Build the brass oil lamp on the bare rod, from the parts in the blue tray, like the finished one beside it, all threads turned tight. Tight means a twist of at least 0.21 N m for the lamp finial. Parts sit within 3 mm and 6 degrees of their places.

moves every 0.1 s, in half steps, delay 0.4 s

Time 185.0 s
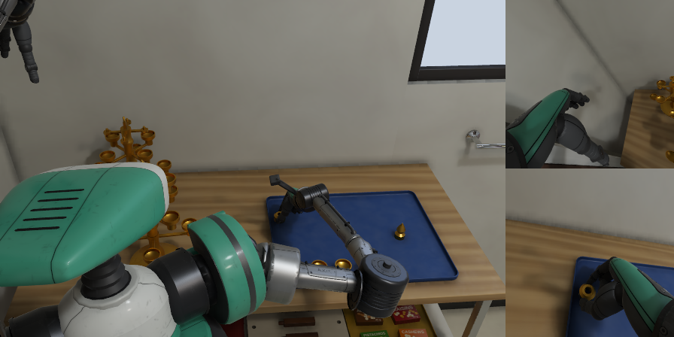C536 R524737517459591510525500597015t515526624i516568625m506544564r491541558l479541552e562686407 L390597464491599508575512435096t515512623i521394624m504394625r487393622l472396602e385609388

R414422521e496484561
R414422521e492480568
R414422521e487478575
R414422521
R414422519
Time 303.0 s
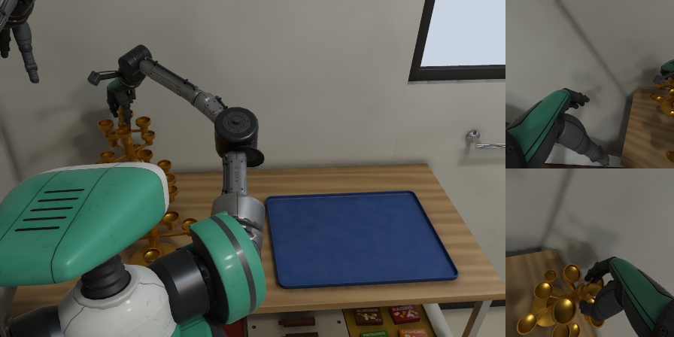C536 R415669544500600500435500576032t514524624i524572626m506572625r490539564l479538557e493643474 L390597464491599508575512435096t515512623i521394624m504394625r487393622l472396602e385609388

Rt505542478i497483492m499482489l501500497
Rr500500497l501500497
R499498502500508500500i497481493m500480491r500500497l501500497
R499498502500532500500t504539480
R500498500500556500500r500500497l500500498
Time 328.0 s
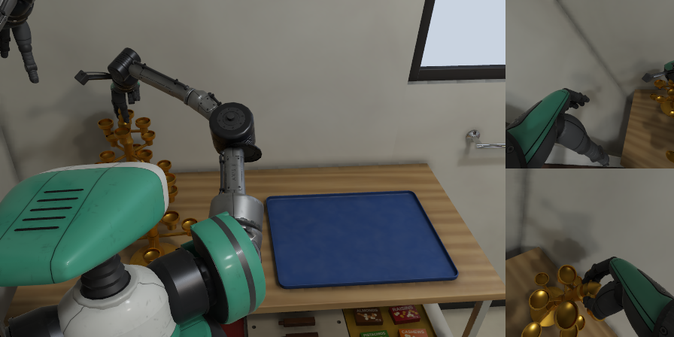C536 R415670544500600500467500594016t510533623i527563625m507565625r490542556l478542551e491639473 L390597464491599508575512435096t515512623i521394624m504394625r487393622l472396602e385609388

R501500496498496499500t499499500i501500500m500501500
R501500496498488499500t500499500i500501500m500501500e504498499
R501498498498474499500t500498499i500501499m500501499
R501496498500456500500t500497500i500502500m500502500
R500498500500446500500t505502501i496499500m500501500r500499510l501497508
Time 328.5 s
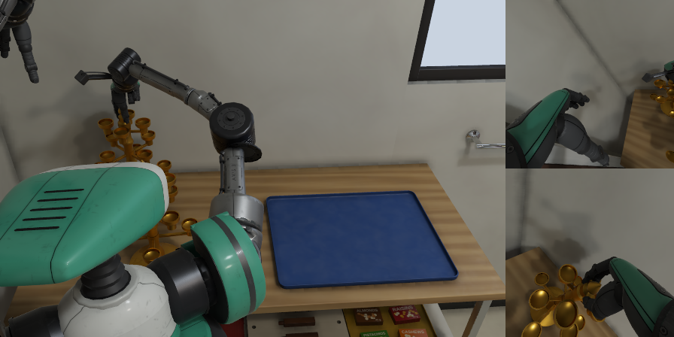C536 R415670544500600500467500594019t510531623i527565625m507566625r490542556l478542551e491639473 L390597464491599508575512435096t515512623i521394624m504394625r487393622l472396602e385609388

R500498500500446500500t505501502i496500501
R500498500500460500500t504502501i497499500
Rt501505499i499495499m500497499
Rt502522492i499487496m499489496r500500498l500501499
Rt504536483i498479493m499482493r500500497l500500497
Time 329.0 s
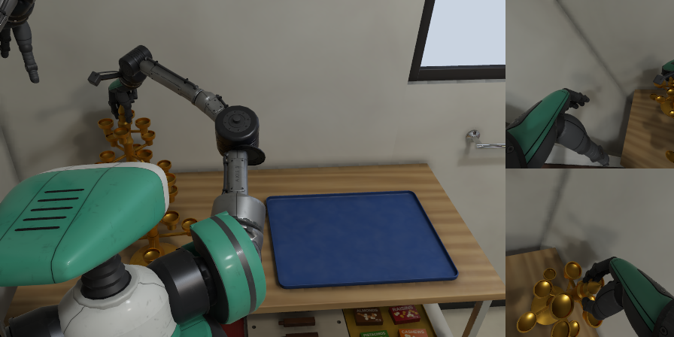C536 R416669544501600500438501579024t513530623i525568626m506569625r490540561l479539555e494641474 L390597464491599508575512435096t515512623i521394624m504394625r487393622l472396602e385609388

Rt505539480i497478492m499481492r500500497l501500497
Rt504539480i496477492m499481492r500500497l501501497
R501498498500514500500r500500497l501501498
R501498498500540500500m500481492r500500497l500500498e500478492
R501498498500560500500r500500497l500500498
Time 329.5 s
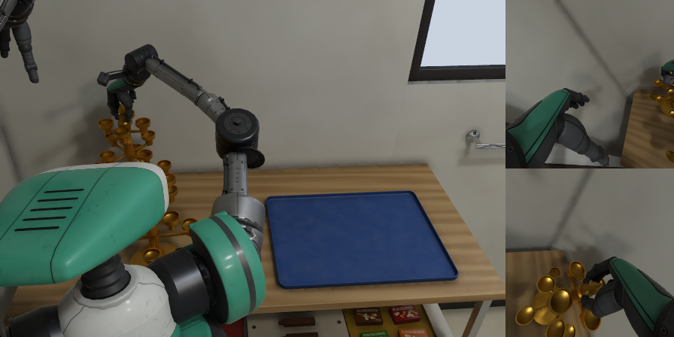C536 R416669544501600500429501570019t515532623i525566625m506566624r490540563l479539557e493644475 L390597464491599508575512435096t515512623i521394624m504394625r487393622l472396602e385609388

R502498499500566500500
R502498499500568500500t508538480i496479492m500480491r500501497l500501498
R504498499501570498500
R504498499501570498500e448476484
R506496500501570498500t517537481i496483493m500478490r499501499l500501499
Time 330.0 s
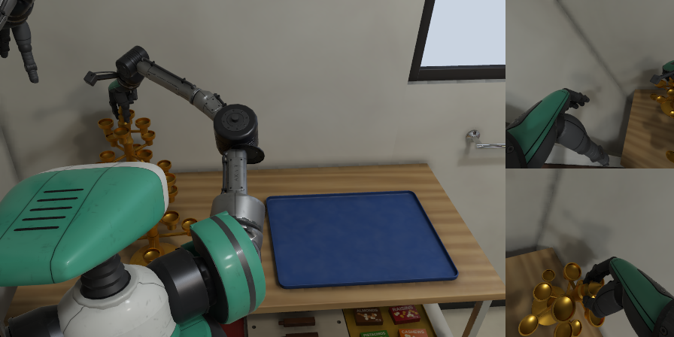C536 R415669544500600499452501588017t510533623i525564625m505567625r490540559l479540553e493640473 L389597464491599508575512435096t515512623i521394624m504394625r487393622l472396602e385609388

R509496498501556498500
R511496497501530498500t522536481r500501499
R511496497499512498500
Rt523537480m497477489r500501499
hold
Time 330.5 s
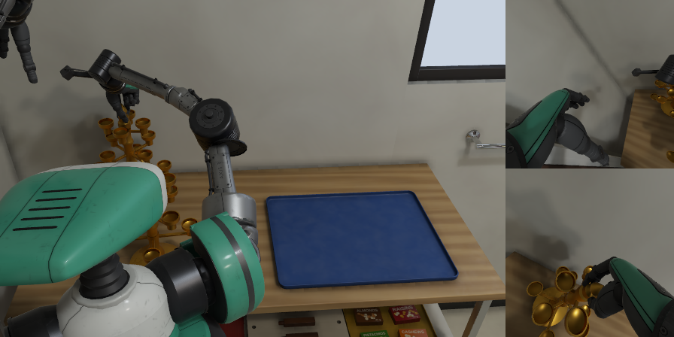C536 R414670544500600500510500600013t501536621i524560624m507568625r490542557l478541551e483635470 L389597464491599508575512435096t515512623i521394624m504394625r487393622l472396602e385609388

Rt522537480i496483493
Rt518531486i497486494m501481492
R505496495498500499500t506512497i498493498m501493498
R503496495498498499500t497500499i499499499m501500500
R503496495498488499500t497499500i499500500m500501500
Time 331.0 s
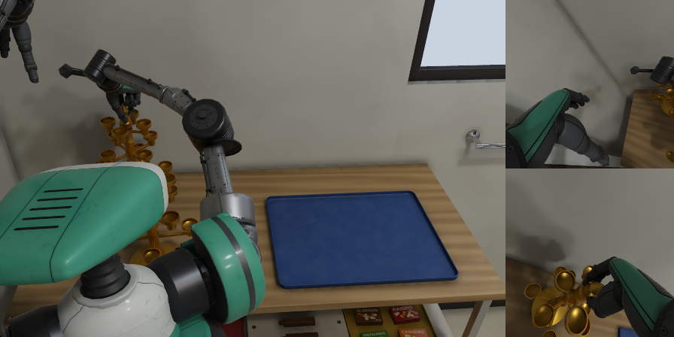C536 R415670544500600500518500598015t505535622i525562625m503568625r490543556l478541551e479635470 L389597465491599508575512435096t515512623i521394624m504394625r487393622l472396602e385609388

R505498495498476499500t499498500i499500500m500501500
R505498497498454499500t500498500i499500500m500501500
R504500499498438499500t501494500i499503499m500504499r500499501l500500501
R502500499500452500500t505487501i499509499m501511499r500499504l500500503
Rt508488502i499510499m502508500r500499503l500499503
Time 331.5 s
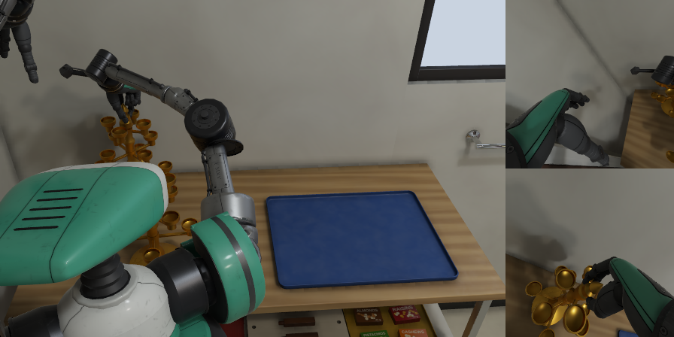C536 R415669544500600500512500599019t504534622i526565625m504570625r490543556l478542551e480635470 L389597464491599508575512435096t515512623i521394624m504394625r487393622l472396602e385609388

Rt508492501i498507500m502503500r500499506l501498505
Rt506497501i499501501m501498501l500499503
Rm500496501r500500504l500500503
Ri500498500m500496500r500500502l500500502
Rr500500502
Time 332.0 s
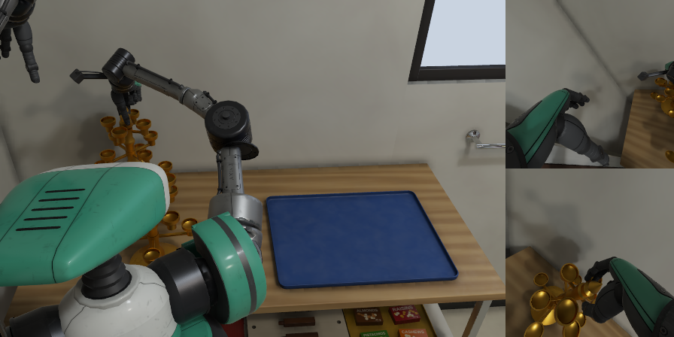C536 R416669544501600500480500598041t510521624i525575625m505580625r490541559l478541554e489637472 L390597464491599508575512435096t515512623i521394624m504394625r487393622l472396602e385609388

R499498498t501500500r500500502
Rl501500501
Rr500499501
hold
Rl500499501
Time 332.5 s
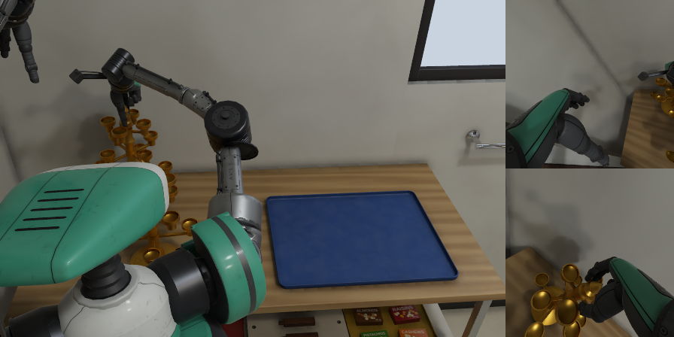C536 R416669544501600500479500598040t514519624i524574625m506575625r490541565l478540558e489637472 L390597464491599508575512435096t515512623i521394624m504394625r487393622l472396602e385609388

R501500502499498502500t500504500i500496500m500495500
R506500508499496502500t500510500i500490500m500490500e504498499
R508500508t500511500i500489500m500488500
Rt500511500i500489500m500488500
Rt500501500i500500499m500499499
R501500498498498499500t501515494i498494497m500494495r500501498l500501498
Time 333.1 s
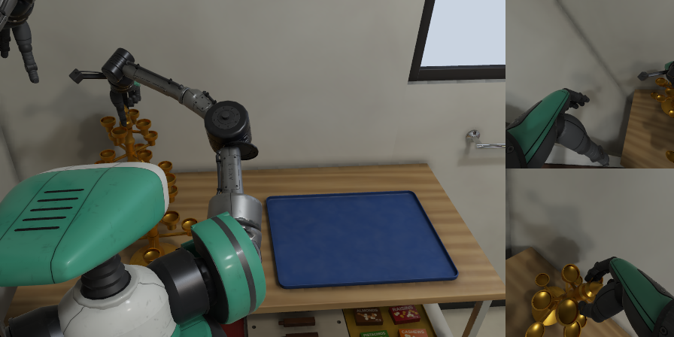C536 R415669544500600500478500598036t515521624i524572625m506572625r490540566l479539560e489638472 L390597464491599508575512435096t515512623i521394624m504394625r487393622l472396602e385609388

Rt504531486i497486494m499486492r500500497l501500497
Rt505538481i497480493m499481491r500500497l501501497
R502498501502492501500t504536482r500500497l501501497
R502498501502474501500t504537481i497478492m500480491r500500497
R504498501499458502500r500500497l500500498
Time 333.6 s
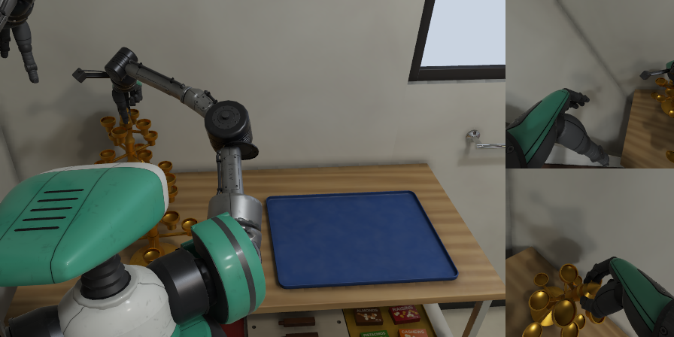C536 R416670545500600499477501597020t515530624i524566625m506565624r490540565l478539558e489637472 L390597464491599508575512435096t515512623i521394624m504394625r487393622l472396602e385610388

R503500503498452501500r500500497l500500498
R503500503500460500500m500482492l500500498
R502500501500478500500t499538480i497477491r500501497l500501498
hold
Rt496538480l500501498
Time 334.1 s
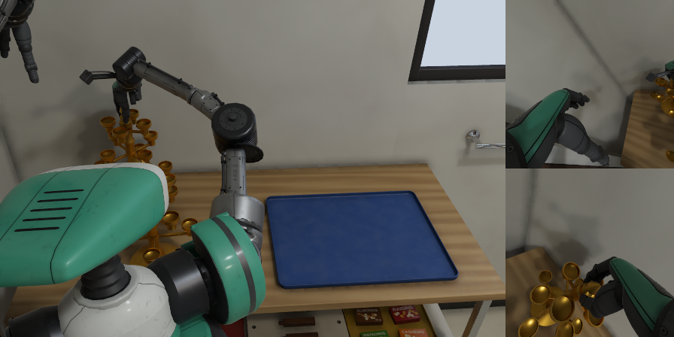C536 R417670545499600499457500590018t519532623i524565625m505563624r490540560l479540554e492639473 L390597464491599508575512435096t515512623i521394624m504394625r487393622l472396602e385610388

R500500500500500500500r499501499
Rt495538480
R500502500500494500500
R500502500501490498500r500502499
R500502500501492498500
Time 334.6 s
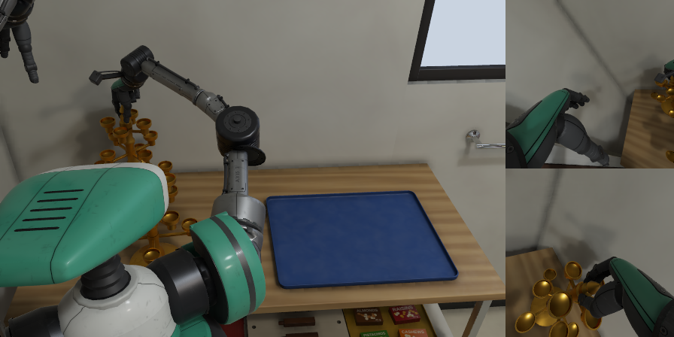C536 R417670546499600499445500584017t521531623i524565625m505562624r490541557l478541551e494642474 L390597464491599508575512435096t515512623i521394624m504394625r487393622l472396602e385610388

Rt495538480m501484492
hold
hold
hold
Rt495538481i496478492
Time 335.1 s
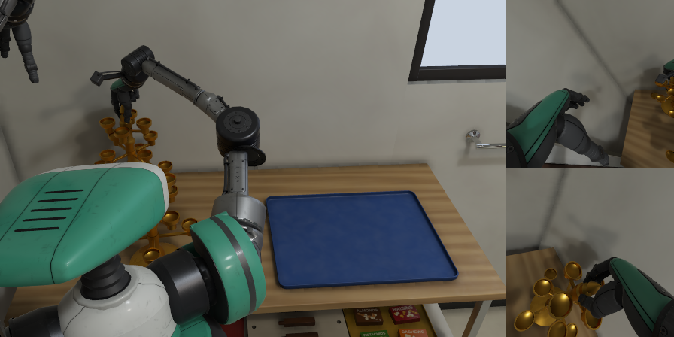C536 R417670545500600500442500581017t520531623i524565625m505562624r490543556l478541551e494642474 L390597464491599508575512435096t515512623i521394624m504394625r487393622l472396602e385610388

hold
hold
R502502501
hold
hold
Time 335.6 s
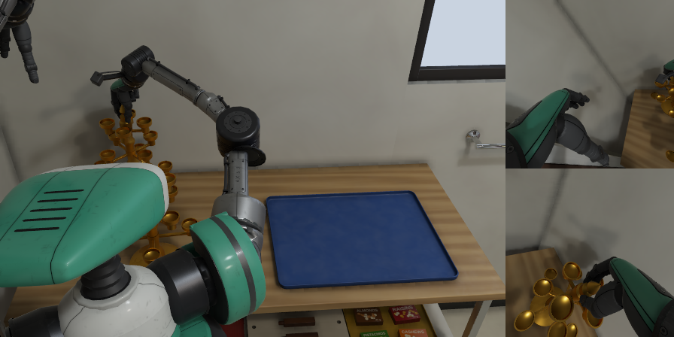C536 R417670545500600500442500581018t517531623i523565625m507564625r490543556l478541551e494642474 L390597464491599508575512435096t515512623i521394624m504394625r487393622l472396602e385610388

hold
R504504501t499529487i499484494m499486494
Rt499511497i500494499m500495499
R502504501498502499500t500499500i499501500m500501500
R502502501498504499500t500499500i499501500
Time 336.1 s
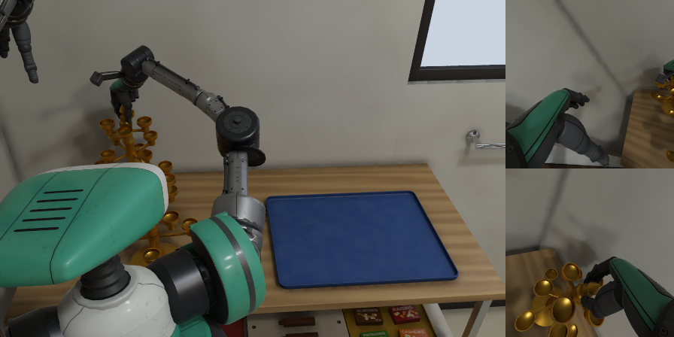C536 R416670545500600500442500581018t515531624i523565625m507564625r490543556l478541551e494642474 L389597464491599508575512435096t515512623i521394624m504394625r487393622l472396602e385610388

R500500500498496499500t500498500i499502500m500501500
R500496500500484500500t499498500i499502500m500502500
R500496500500474500500t499493500i499505500m500506500r500499501l500499501e500502500
R501496498499470502500t500498500i500497500m500501500r500497510l501498509
R501496498499478502500i501490500m500501500l501498509
R500500500t501508499i500497499m500496499l501499506
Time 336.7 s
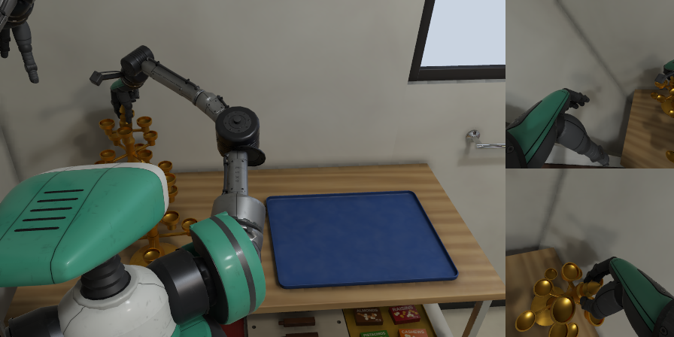C536 R416670545500600499442501582023t515529624i524567625m506566625r490543556l478541551e494642474 L390597464491599508575512435096t515512623i521394624m504394625r487393622l472396602e385610388

Rt502524493i499491496m499489496r500501500l500500499
Rt504537484i497484493m499482493r500500497
Rm499485494r500500497l501500497
Rt504526490i498487496m500489496r500500497l501501497
Rt504524491m500490496r500500497
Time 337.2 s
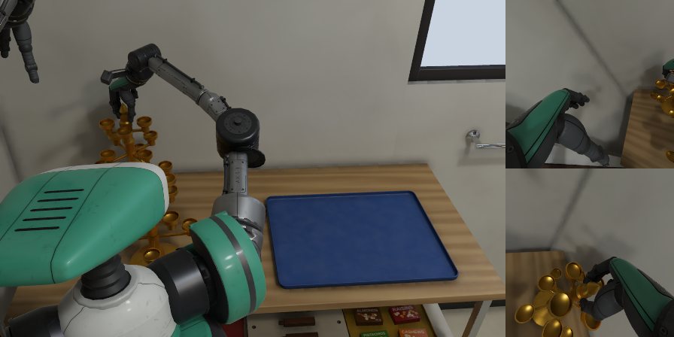C536 R416669545499600499428500569025t515527624i524566626m506568625r490540565l479539559e494643474 L390597464491599508575512435096t515512623i521394624m504394625r487393622l472396602e385609388

Rt505528488i498485495m500488495l500500498
Rt504525490i499487496m500490496r500501497l500500498
R498498499500502500500l500500498
Rr500501497l500501498
R499498498500504500500t505527489m499489495
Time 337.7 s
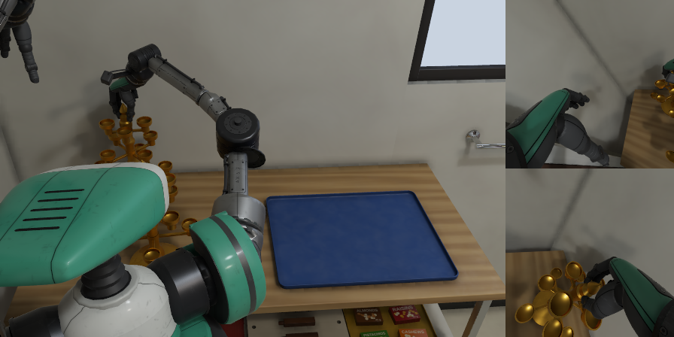C536 R416669545499600499428500569019t514531623i523566625m506565624r490541561l479540555e494643474 L390597464491599508575512435096t515512623i521394624m504394625r487393622l472396602e385609388

R499498498500524500500t505531486i497485495m499487494r500501498l500501499
R499498498501548498500t506534483i497482494m499485493l500501499
R499498498501560498500t507536482i497481493m500484493r499501499
R500498500502560499500t510536482m500483492r499501499
R500498500502540501500i497483494e486480492
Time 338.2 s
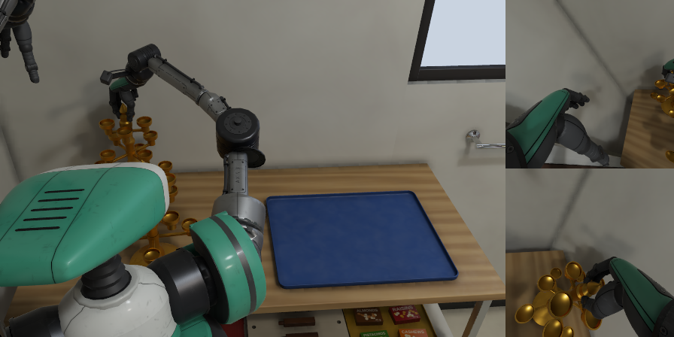C536 R417669545500600499429500571019t514531623i524566625m506565624r490541557l479541552e494643474 L390597464491599508575512435096t515512623i521394624m504394625r487393622l472396602e385609388

hold
hold
Rt515535482
R504496501498504499500
R504494501499520498500
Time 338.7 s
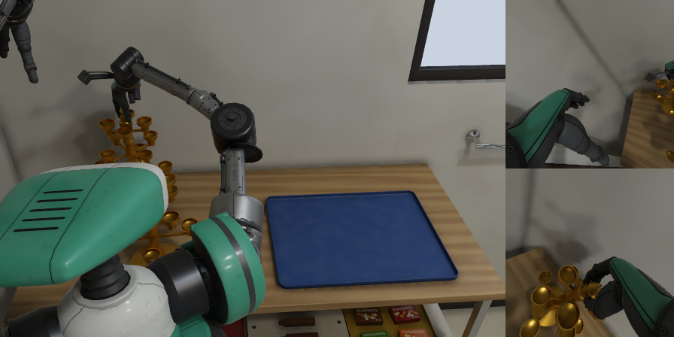C536 R416669545500600500465500594017t508533622i525563624m506566624r490543556l478542551e492639473 L389597464491599508575512435096t515512623i521394624m504394625r487393622l472396602e385609388

R505492503501536498500t516535482m499481491
R505492503501530498500
Rt518535481
R506492502500506500500
Rt520536481i495484493
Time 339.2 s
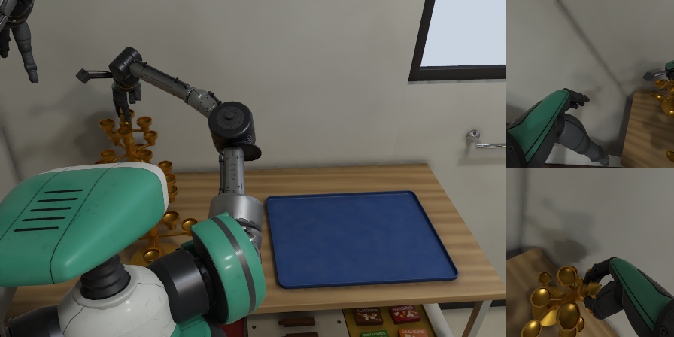C536 R416669545500600499470501596017t508533622i525563624m506566624r490543556l478542551e491638472 L389597464491599508575512435096t515512623i521394624m504394625r487393622l472396602e385610388

hold
R506490502500506500500
R508488502500522500500t521536480
R510486503502536501500
R510486501502530501500
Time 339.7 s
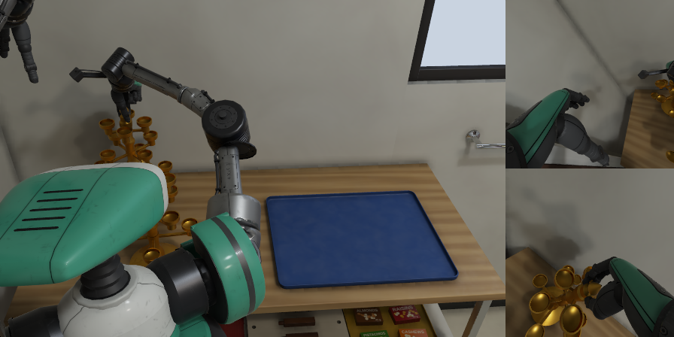C536 R416669545500600499483501598016t507533622i526563624m505565624r490543556l478542551e488637472 L389597464491599508575512435096t515512623i521394624m504394625r487393622l472396602e385610388

R501486496500514500500t519537479i497480492m500491495
Rt514534482m500498500
R490488499t512532482m500503502
hold
Rt511532482m501500500
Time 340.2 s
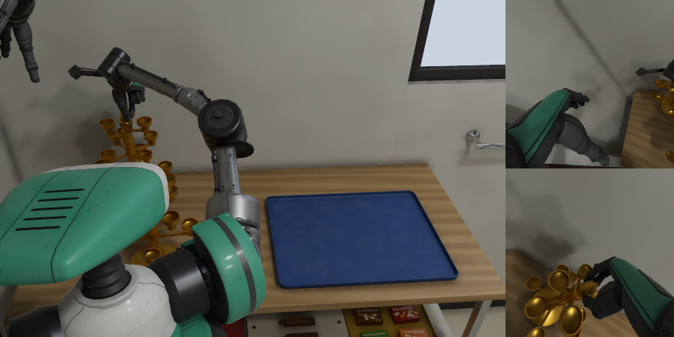C536 R418669545500600500499500600010t515534622i523566624m505553618r490543556l478542551e486636471 L390597465491599508575512435096t515512623i521394624m504394625r487393622l472396602e385610388

hold
Rt506517493i498489497m500499500
Rt501500500i500500501m499501500
Rt500499500i500501500m499502500
Rt502500499i500502499m500503500
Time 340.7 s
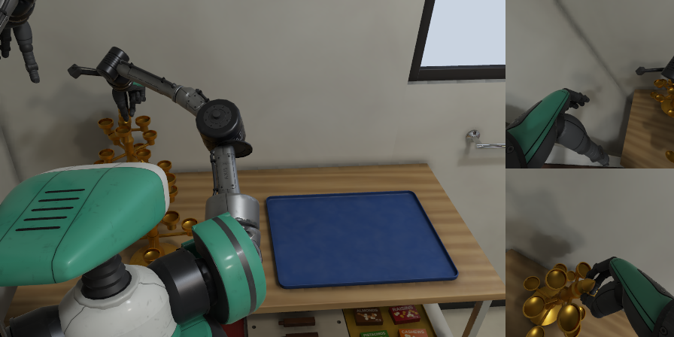C536 R418669545501600500501500600009t518535622i524567625m505552618r490543556l478542551e485636471 L390597464491599508575512435096t515512623i521394624m504394625r487393622l472396602e385610388

Rt503502499i500503500m500503501
Rt503501499i500503500m500503500
Rt501491500i500509500m500514504r500499504l500499503
Rt500486501i500509500m501523506
Rt499487501i500506500m502525506r500498507l501498506
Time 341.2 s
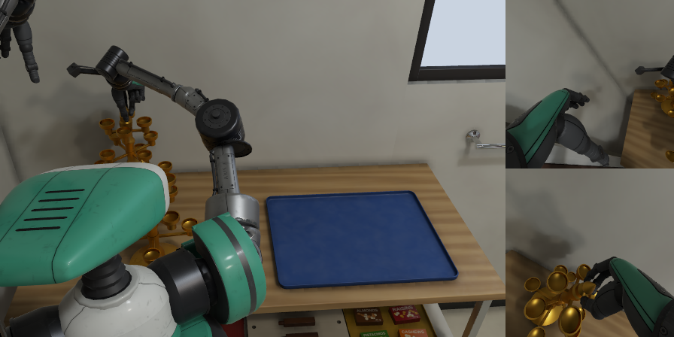C536 R418668545500600500501500600016t515530623i524568625m505553618r490543556l478542551e485636471 L390597464491599508575512435096t515512623i521394624m504394625r487393622l472396602e385610388

Rt499495501i500500501m501511503
Rt499500501i500497501m500501501r500501503l500500503
Rr500500502l500500502
Rm500498500r500500502
Rr500499502
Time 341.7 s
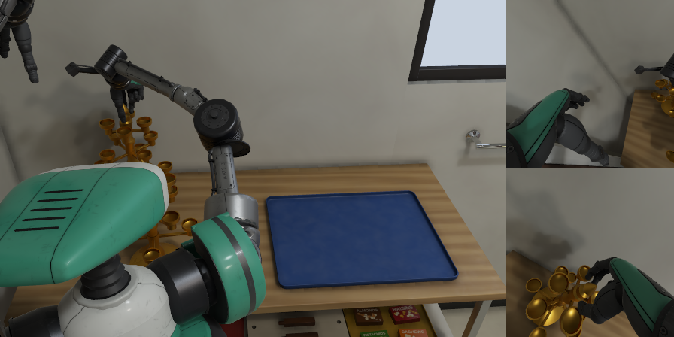C536 R417668545500600500501500600044t516518624i524578625m506575624r490541560l478540555e484636471 L389597464491599508575512435096t515512623i521394624m504394625r487393622l472396602e385610388

Rl501500501
R499502498500484500500
R497506497502456501500t500501500e538506506
R498508499500432500500
R500506500499420502500
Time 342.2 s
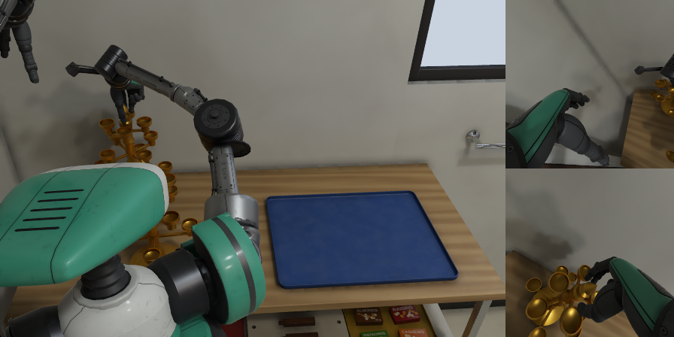C536 R417668545500600499501501600043t515518625i524575626m506576625r490541565l478539559e484636471 L390597464491599508575512435096t515512623i521394624m504394625r487393622l472396602e385610388

R499504502499420502500t500506500i500493500m500495500
R501502502499424502500t500511500i500487500m500489500e516524510
R499500502500442500500t500512500i500486500m500488500
R500498500502472501500t500512500i500493500m500488500
Rt500503498i499496498m500500499
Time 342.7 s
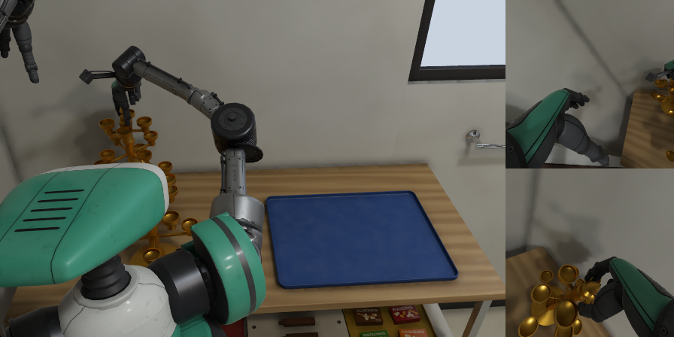C536 R416669545500600500453500589042t515518625i524575626m506576625r490540566l479539559e492639473 L390597464491599508575512435096t515512623i521394624m504394625r487393622l472396602e385610388

Rt502519493i498489496m500494496r500500498l500500498
Rt504533484i497481492m499486492r500500497
R501498498t504533485i497480492m499485493l501500497
R501498498500514500500t504531487i496479493r500500497
R499498498500536500500t504528489i496481494m500487495r500500497l501501498
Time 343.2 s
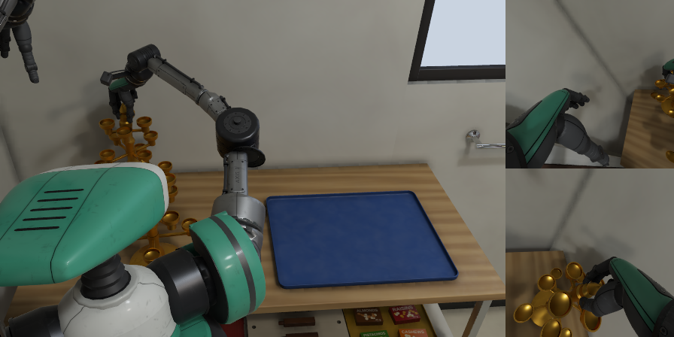C536 R416670546500600501428499569022t515528625i524565626m506565626r490540566l479539559e494643474 L390597464491599508575512435096t515512623i521394624m504394625r487393622l472396602e385610388

R499498496500554500500l500500498
R501500496500560500500t507530487i496480493m500486494r500500497l500500498
R501500498500546500500i496481493l500500498
R502500499500524500500t510534485i496480492m500482492r500501497l500501498
Rt513538482i496479491m500480491l500501498
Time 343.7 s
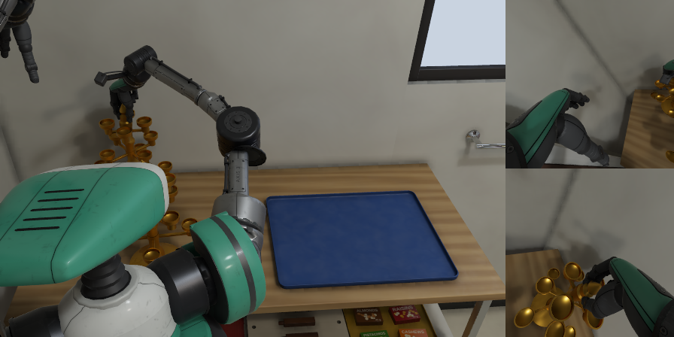C536 R416670545500600500440500580019t512531624i525564626m505564624r490540561l479540555e494642474 L390597464491599508575512435096t515512623i521394624m504394625r487393622l472396602e385610388

Rt514539480i496478490m499479490r500501498
Rt514539480r500501499l500501499
R502498499499504498500r500501499l500501499
R502500499499510498500
R502500499500512500500t514539480r500501499
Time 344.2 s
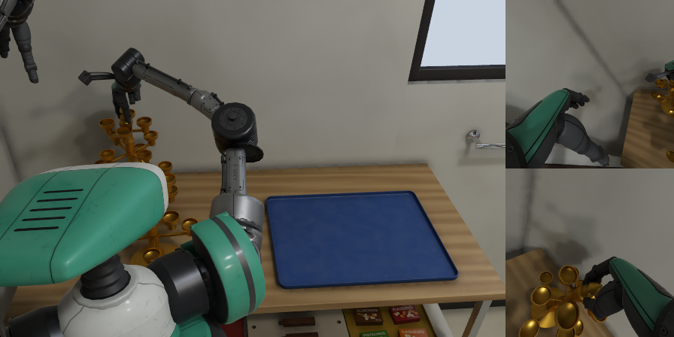C536 R416670545499600501463499593017t510531623i526562625m508565625r490541557l478541552e493639473 L389597464491599508575512435096t515512623i521394624m504394625r487393622l472396602e385610388

hold
Rt515537481i492478491m500481491
hold
hold
R499500498498508499500t514535483i490478490m499482492
